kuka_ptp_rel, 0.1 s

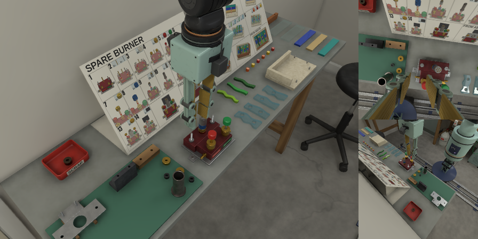R joints 12 33 107 -1 40 -11, 747 -153 181, 1 -1 -100, 0 -100 1, 43. Torso joints 147. Camera 408 293 753, 46 -51 -73, -74 -67 0

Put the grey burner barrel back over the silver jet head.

PTP_REL {A1 -1.31, A2 -0.20, A3 1.55, A4 -0.02, A5 -1.35, A6 1.32}
